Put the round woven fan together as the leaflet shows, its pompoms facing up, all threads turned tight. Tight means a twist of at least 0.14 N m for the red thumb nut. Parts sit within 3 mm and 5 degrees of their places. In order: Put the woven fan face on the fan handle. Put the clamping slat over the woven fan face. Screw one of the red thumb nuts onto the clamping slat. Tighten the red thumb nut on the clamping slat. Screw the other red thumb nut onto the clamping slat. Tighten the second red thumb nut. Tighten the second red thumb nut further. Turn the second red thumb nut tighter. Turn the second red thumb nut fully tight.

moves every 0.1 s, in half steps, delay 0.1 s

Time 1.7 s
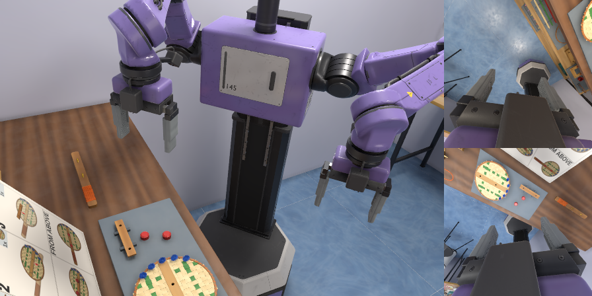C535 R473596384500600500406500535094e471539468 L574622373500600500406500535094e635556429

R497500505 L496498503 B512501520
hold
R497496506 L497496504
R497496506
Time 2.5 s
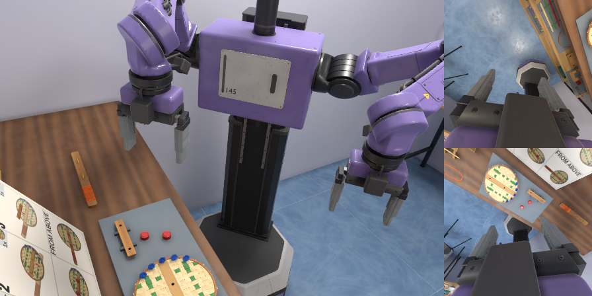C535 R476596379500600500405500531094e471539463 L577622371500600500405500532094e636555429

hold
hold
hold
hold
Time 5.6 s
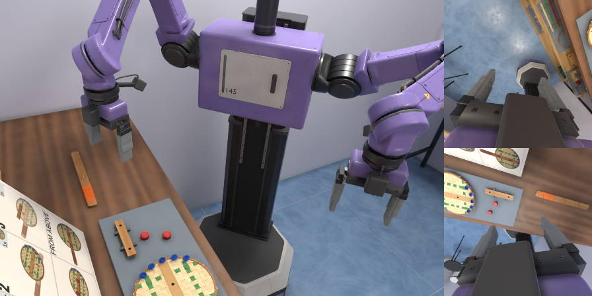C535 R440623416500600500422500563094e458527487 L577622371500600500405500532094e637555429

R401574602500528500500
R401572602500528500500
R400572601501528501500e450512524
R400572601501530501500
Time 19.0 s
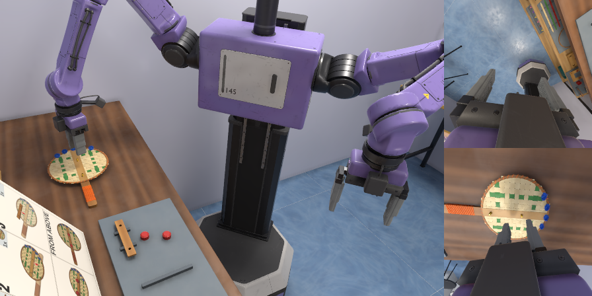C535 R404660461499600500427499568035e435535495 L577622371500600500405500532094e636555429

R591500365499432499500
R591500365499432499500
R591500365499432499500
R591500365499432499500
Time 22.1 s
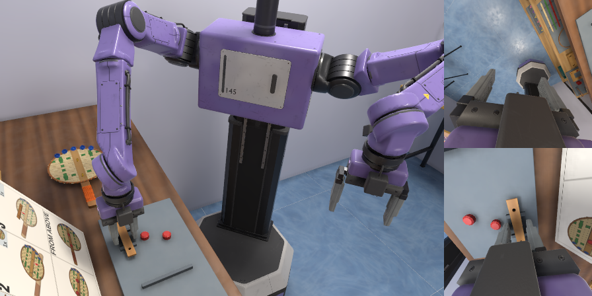C535 R452670391500600500412500452035e447560454 L577622371500600500405500532094e637555429

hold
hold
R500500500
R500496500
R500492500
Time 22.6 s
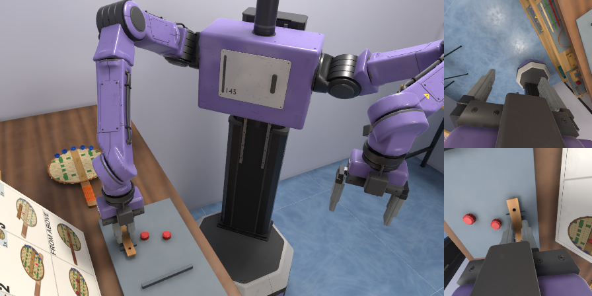C535 R452670391500600500412500452019e447560454 L577622371500600500405500532094e636555429

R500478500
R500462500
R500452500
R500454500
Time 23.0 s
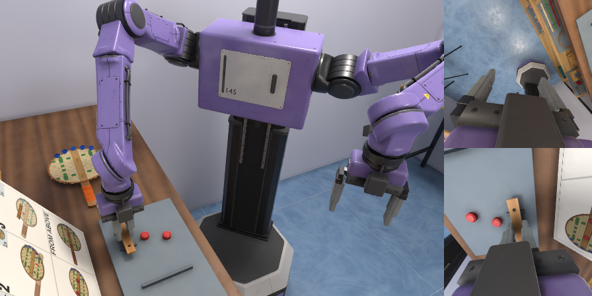C535 R452666391500600500412500452019e447556456 L577622371500600500405500532094e636555429

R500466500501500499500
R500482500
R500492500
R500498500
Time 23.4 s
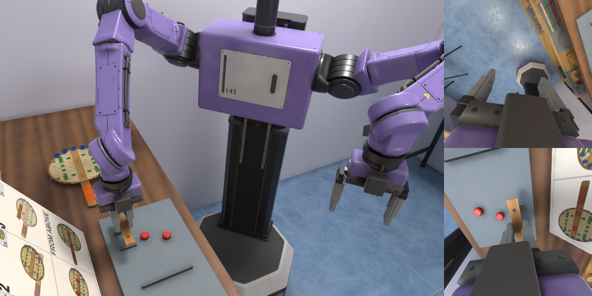C535 R452660391500600500412500452019e447554458 L577622371500600500405500532094e636555429

hold
hold
R494500506
R488500516
R470500540
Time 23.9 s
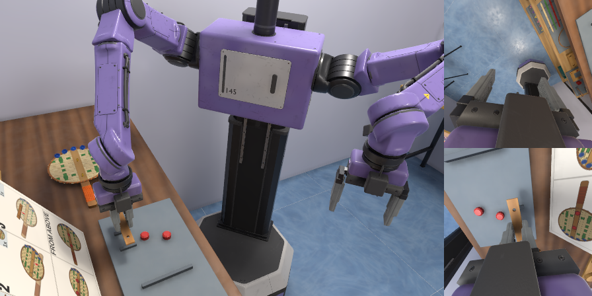C535 R452660392500600500412500452019e446554459 L577622371500600500405500532094e636555429

R452500567
R431498597
R417498618
R409500626
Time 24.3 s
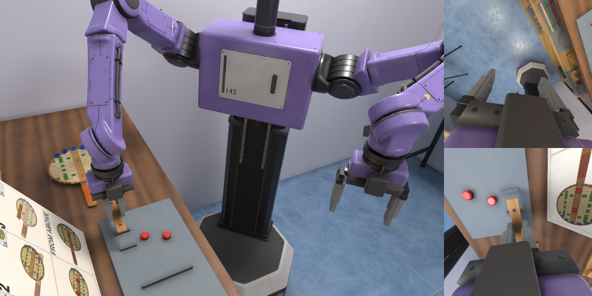C535 R444660402500600500412500452019e441549465 L577622371500600500405500532094e636555429

R405500630
R405500630
R406500632
R408500630e458490607
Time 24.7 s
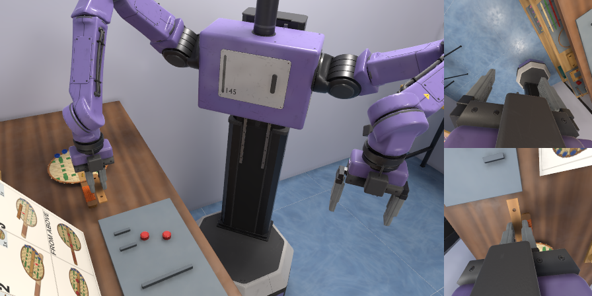C535 R426660426501600499412500452019e431543483 L577622371500600500405500532094e636555429

R410502628e465496605
R420506612e475502590
R435512590e483506567
R457518559
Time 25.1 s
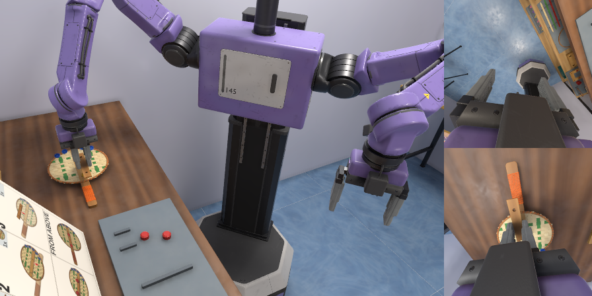C535 R408660451501600499412501452019e423543506 L577622371500600500405500532094e637555429

R475524532
R489526512
R496526504
R499518501
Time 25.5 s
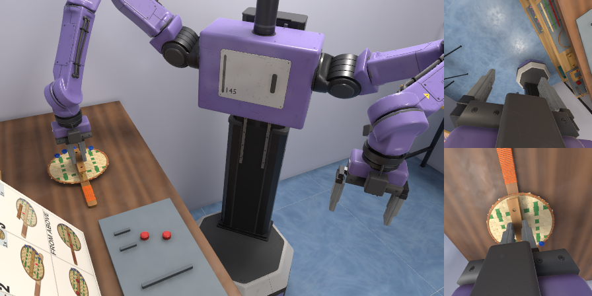C535 R404664456501600500412501452019e421545507 L577622371500600500405500532094e637555429

R499510499
hold
R500500500
hold
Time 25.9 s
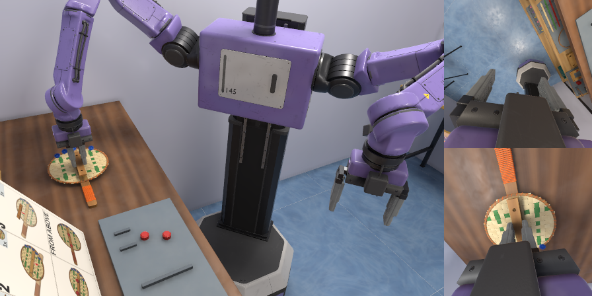C535 R404667456500600500412501452019e420546505 L577622371500600500405500532094e636555429

R500500500500498500500
hold
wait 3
R500502500
R500506500
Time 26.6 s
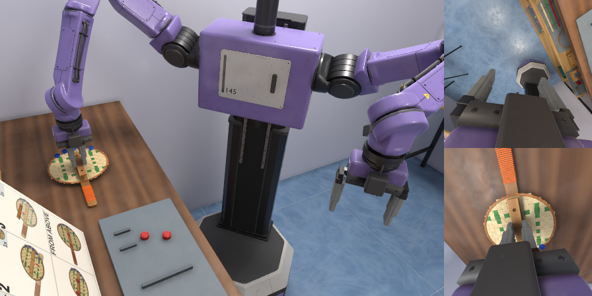C535 R404667456500600500413501452019e420546505 L577622371500600500405500532094e636555429

R500512500500502500500
R500516500
R500516500
R499514501
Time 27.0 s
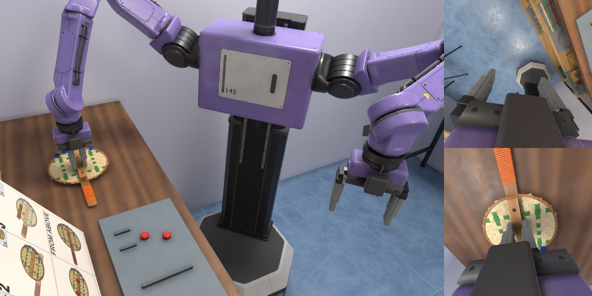C535 R404670456501600500412501452019e420547503 L577622371500600500405500532094e637555429

R500510500
R500506500
hold
hold
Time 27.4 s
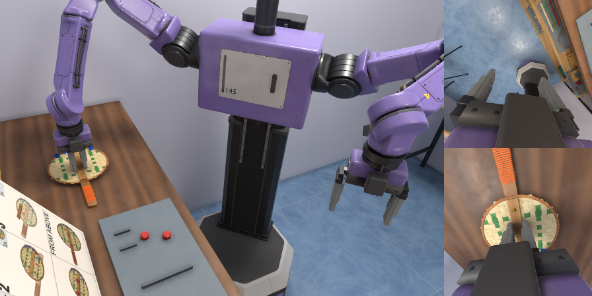C535 R404671456501600500412501452019e419548503 L577622371500600500405500532094e637555429

R500500500500500500515
hold
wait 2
R501498501
R500492500
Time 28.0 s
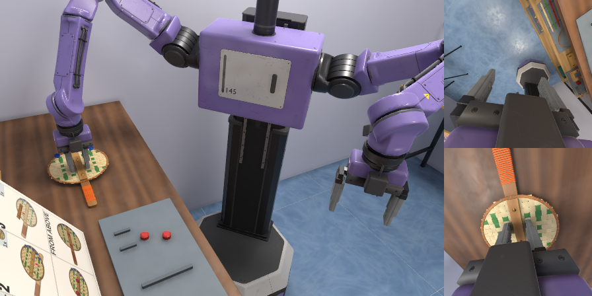C535 R404671456501600500412501452034e419548503 L577622371500600500405500532094e637555429

R500476500
R500456500
R506446494500496500500
R517450483500490500500
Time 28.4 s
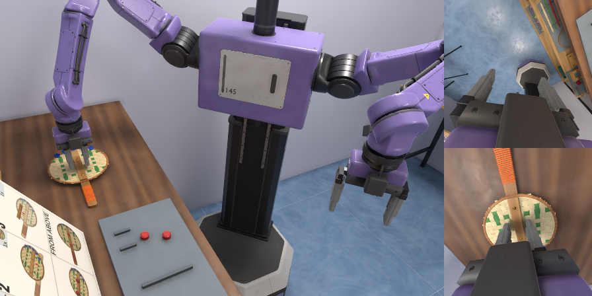C535 R404667456501600500412501452034e420546505 L577622371500600500405500532094e636555429

R537466461500478500511
R561484434500462500500e505500469
R583496411500448500500e500510445
R598500395500440500500e503516425
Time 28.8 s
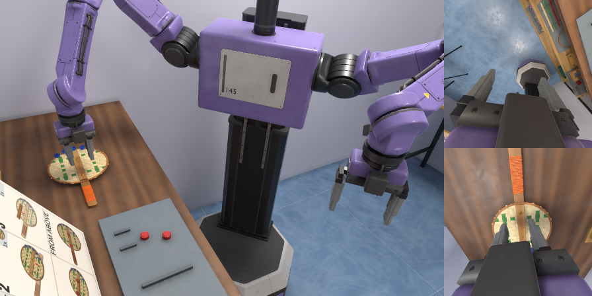C535 R412660448500600500422500438045e423543501 L577622371500600500405500532094e637555429

R607500386500436500500e510518412
R611500382500434500500
R611500382499434499500
R611500382499434499500
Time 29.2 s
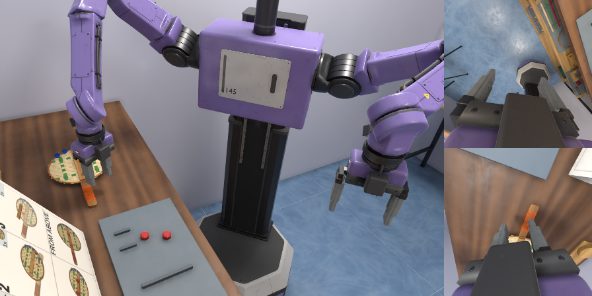C535 R429660430499600501449501414045e425546489 L577622371500600500405500532094e636555429

R611500382497434497500
R611500382499432499500
R603502391499438499500
R589504408499448499500
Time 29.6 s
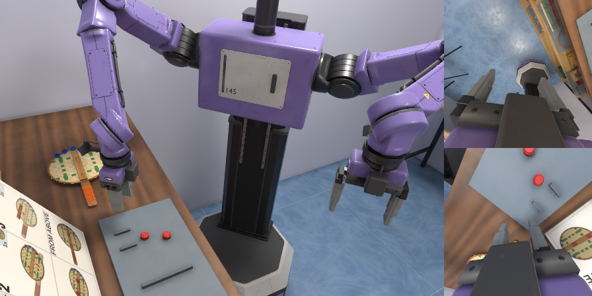C535 R452660406499600501494501400045e435554466 L577622371500600500405500532094e637555429

R565508432497462497500
R537514458497476497500
R515518481
R504520493e497516492
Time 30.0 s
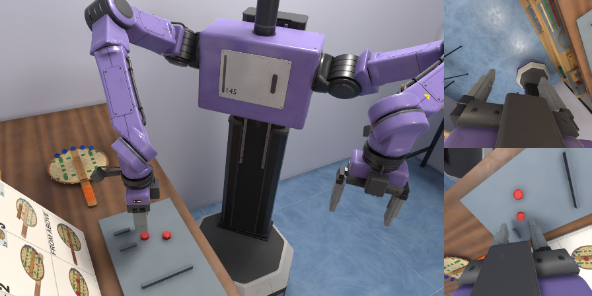C535 R463661395500600501516501401045e439559459 L577622371500600500405500532094e637555429

R500516497e496512496
R499510499499500501500e497508497
R500504500
hold
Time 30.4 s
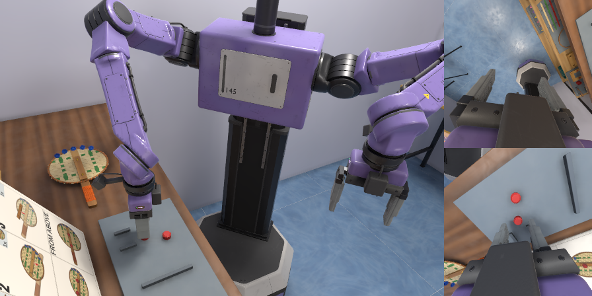C535 R463664394500600500518500402045e439561458 L577622371500600500405500532094e637555429

hold
hold
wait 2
R500504500
R500510500
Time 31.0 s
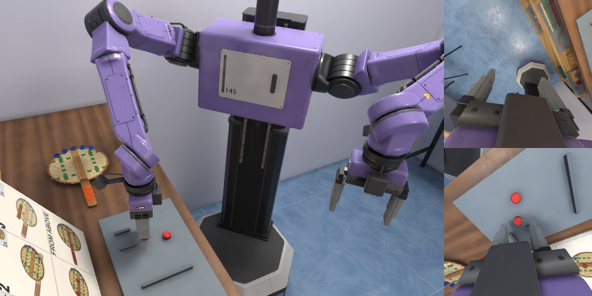C535 R464665394500600500518500402045e439561458 L577622371500600500405500532094e637555429

R500522500
R500532500
R500534500
R500528500
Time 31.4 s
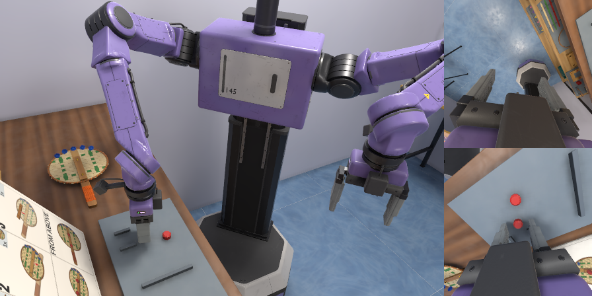C535 R464669394500600500518500402045e440563456 L577622371500600500405500532094e637555429

R500518500
hold
R499502501
hold
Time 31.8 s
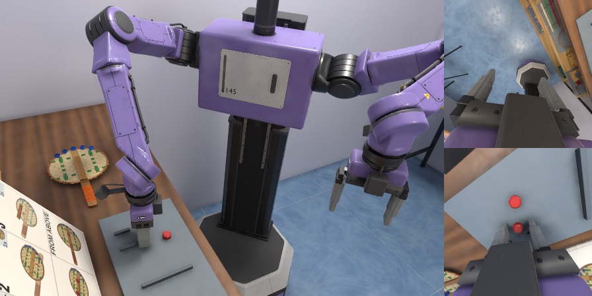C535 R464672394500600500518500402045e440565455 L577622371500600500405500532094e636555429

R500500500499500499460
R500500500499500499460
R500500500500500500476
hold
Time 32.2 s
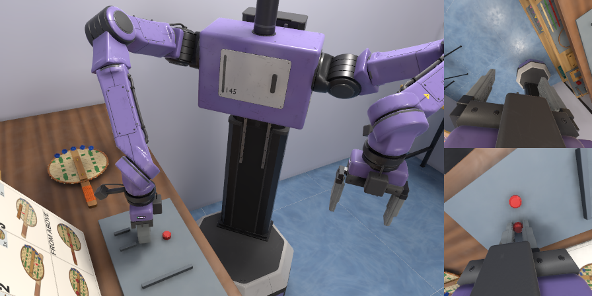C535 R463672394500600500518500402020e440565455 L577622371500600500405500532094e636555429

R500496500
R500490500
R500476500
R500456500
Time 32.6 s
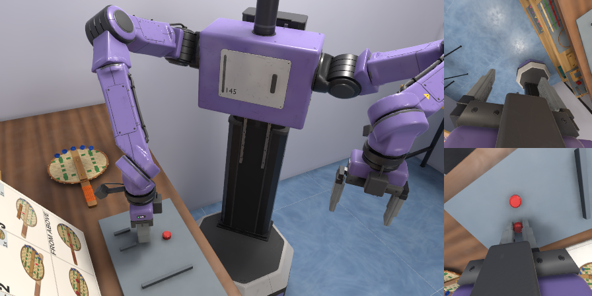C535 R463671394500600500518500402020e440565455 L577622371500600500405500532094e636555429

R500444500
R501446501
R500460500
R500478500
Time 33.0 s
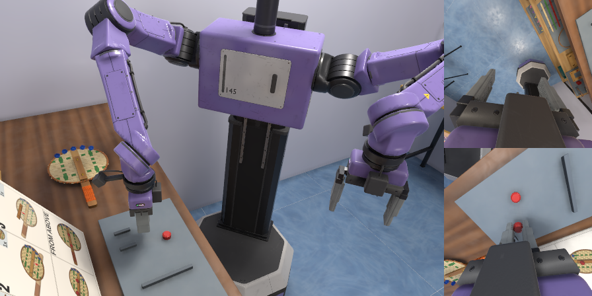C535 R464661394500600500518500402020e439559459 L577622371500600500405500532094e636555429

hold
R500498500
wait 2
R494500506500498500500
R486500514500492500500
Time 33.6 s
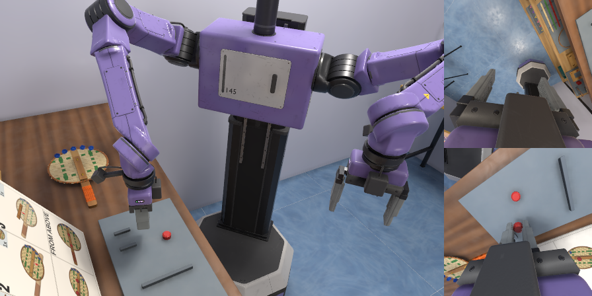C535 R464660394500600500518500402020e439558459 L577622371500600500405500532094e636555429

R464500535500482500500
R442498558500470500500
R415498585501456499500e418498582
R399498602501446499500e406506606
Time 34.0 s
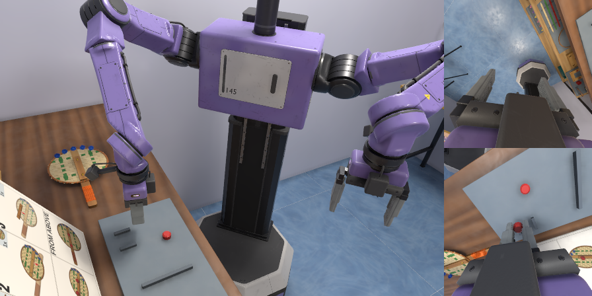C535 R456660401500600500531500405020e430557468 L577622371500600500405500532094e637555429

R389498612501442501500e405514625
R386498615501440501500
R386498615501440501500
R388498614503440500500
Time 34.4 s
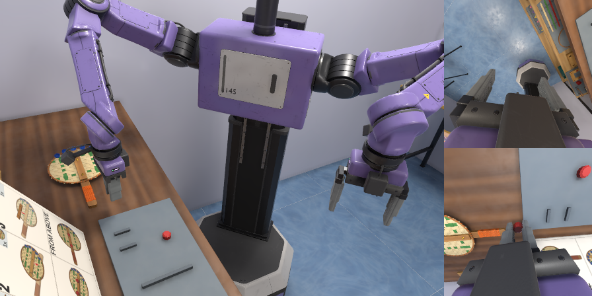C535 R438659419500600499560499420020e416559487 L577622371500600500405500532094e636555429

R392498610501444501500
R399500602503448503500e465598652
R422506583504456501500e484578615
R445512563504464501500e514472544
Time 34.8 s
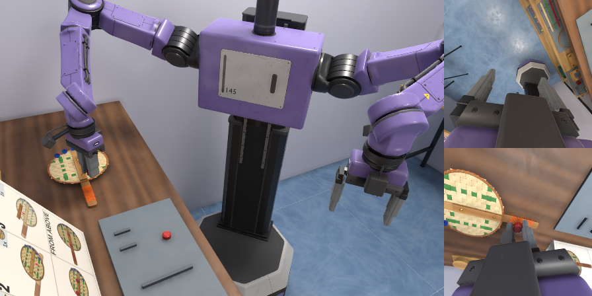C535 R415659441501600499586499450020e405577522 L577622371500600500405500532094e637555429

R460512542504478501500e530402490
R472508523503490503500e526412475
R489508509e514458483
R496508504e507480490
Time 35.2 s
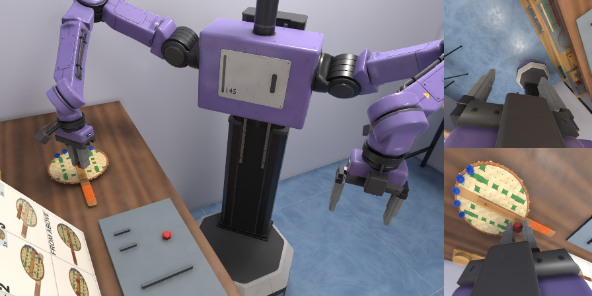C535 R409661447500600501592500462020e409565520 L577622371500600500405500532094e637555429

R496506501499500499500e506484494
Re503492497
hold
hold
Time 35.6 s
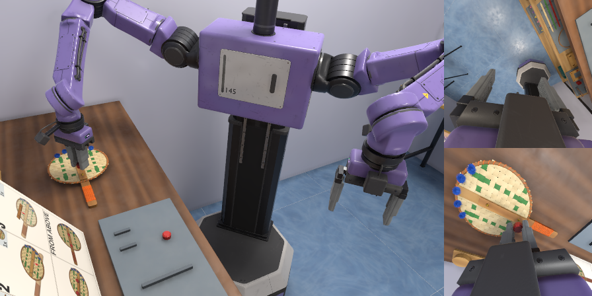C535 R408662448501600500593500462020e410562518 L577621371500600500405500532094e636555429

hold
hold
R501500501
Re506488494
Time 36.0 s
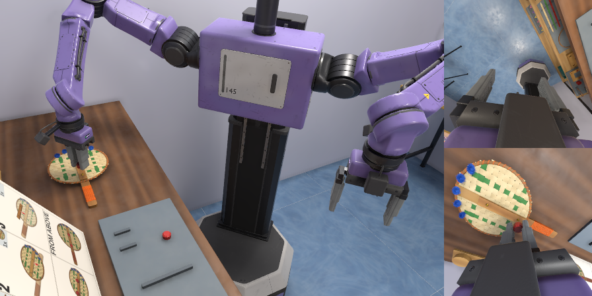C535 R408662448500600500593500462020e410562518 L577622371500600500405500532094e637555429

R503500500499500501500e508482489
R503504500e508482486
R501510501
R499516501
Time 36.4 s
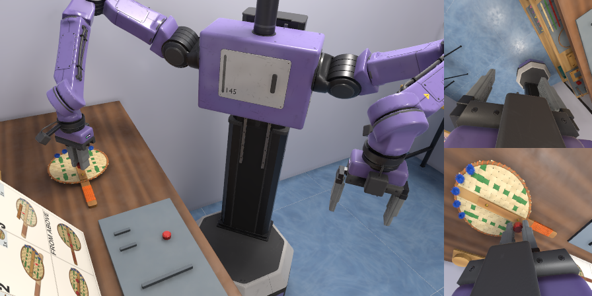C535 R409662448500600500592500462020e411559516 L577622371500600500405500532094e637555429

R500522500
R500524500
R500524500
R500520500
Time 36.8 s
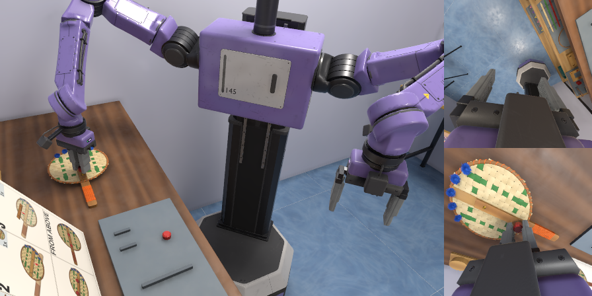C535 R409667448500600500593500462020e410561515 L577622371500600500405500532094e637555429

R501514499
R500508500500504500500
R500504500500530500500
R500502500500562500500
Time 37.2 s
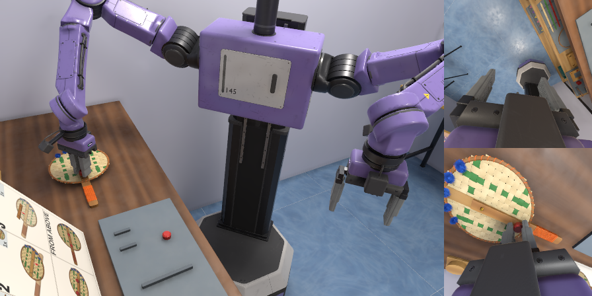C535 R409669448500600500592500460019e410561513 L577622371500600500405500532094e636555429

R500502500500594500500e518466467
R500502500500616500500
R500502500500628500500
R500502500501630499500e533458448
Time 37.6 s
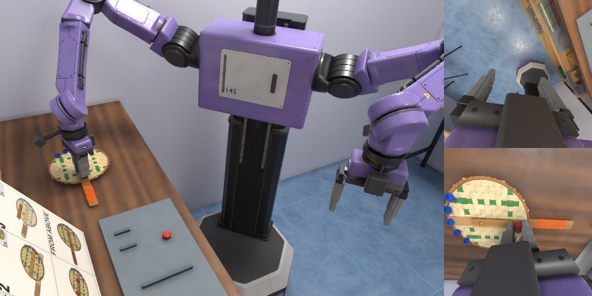C535 R409669448500600499552500415019e414554506 L577622371500600500405500532094e636555429

R500502500501630499500
R499502499501630499500
R499502499501630501500
R499502499501630501500e540472444
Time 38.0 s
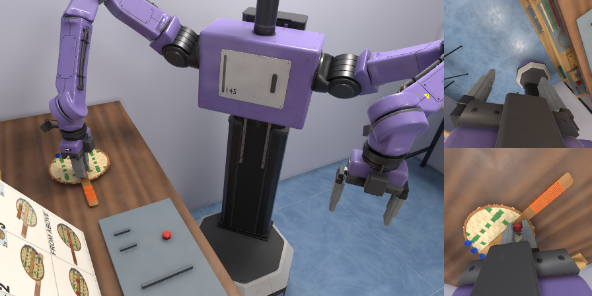C535 R409669448501600500471500404019e421547496 L577622371500600500405500532094e636555429

R499502499501628501500
R499502499500628500500
R497502500500630500500
R497502500500630500500
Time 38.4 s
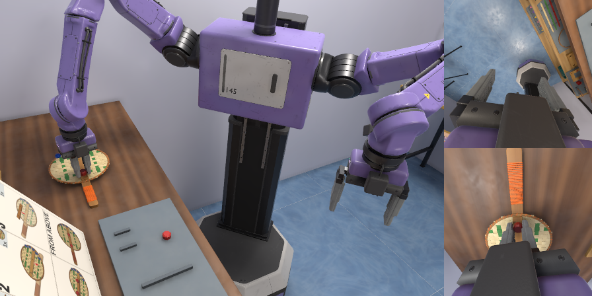C535 R409669448500600500409500458019e429543487 L577622371500600500405500532094e636555429

R497502500500630500500
R497502500500628500500
R497502500500628500500
R497502500500630500500
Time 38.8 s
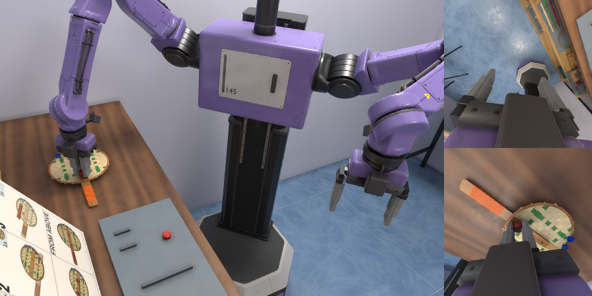C535 R409669448500600500405500530019e435541481 L577622371500600500405500532094e637555429

R500502500500630500500
R500502500499630499500e529502470
R499502501499628499500
R499502501500628500500
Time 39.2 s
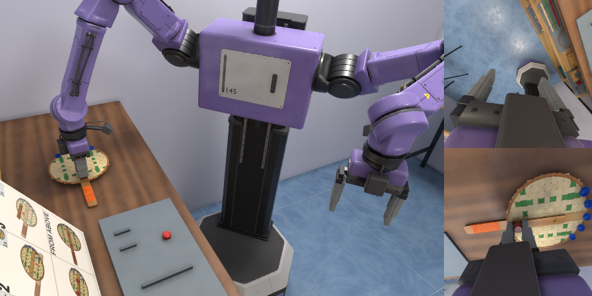C535 R409669448500600500468500595019e443541473 L577622371500600500405500532094e636555429

R499502501500628500500
R501502501500630500500
R501502501500630500500
R501502501500626500500
